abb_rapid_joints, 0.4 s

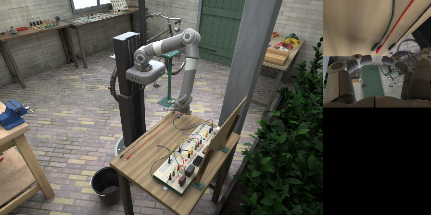R joints -13 58 -32 118 40 74 80, 391 12 45, -33 49 -81, -94 -26 22, 25, tips 0 -25 157, 30 122 159, 0 23 160, -30 124 157. Torso joints 890. Base. Camera 973 -1177 1039, -43 68 -59, 84 54 1
MoveAbsJ [-13.1,58.2,-32.1,118.1,39.7,74.0,80.4], vmax, fine, tool0;
g_MoveTo 25.0;
Set_thumb [0.0,-25.4,157.4];
Set_index [30.3,122.1,159.4];
Set_middle [0.0,23.0,160.2];
Set_ring [-30.3,124.5,157.3];
Set_torso [889.6];
Set_base [0.0,0.0,0.0];

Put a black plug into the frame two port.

MoveAbsJ [-12.8,58.9,-31.8,117.9,40.6,73.5,80.0], vmax, fine, tool0;
g_MoveTo 25.4;
Set_thumb [0.0,-25.7,157.5];
Set_index [30.3,125.9,155.5];
Set_middle [0.0,22.8,160.1];
Set_ring [-30.3,124.8,157.1];
Set_base [0.2,0.0,0.0];
